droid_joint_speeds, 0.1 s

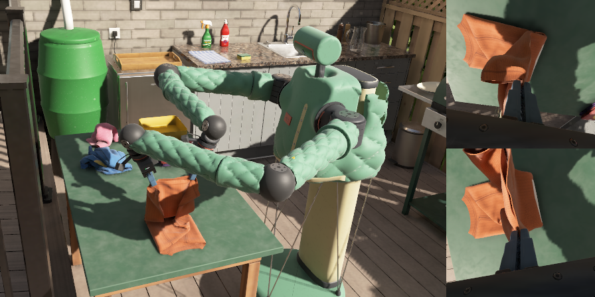R joints 98 16 -94 112 -104 92 95, 667 129 1007, 34 -8 -94, 0 -100 8, 2. L joints 90 34 -86 86 -72 102 -126, 818 129 1007, -35 -7 -94, 0 -100 8, 3. Torso joints 625. Base. Camera 1232 1521 1856, -40 -81 -44, -91 41 7

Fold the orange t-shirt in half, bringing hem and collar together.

[-0.04, 0.35, 0.05, 0.24, -0.05, -0.11, -0.07, 1.00, 0.02, -0.23, -0.01, -0.07, -0.02, 0.02, 0.19, 0.99, 0.001, 0.000, 0.000, 0.00]
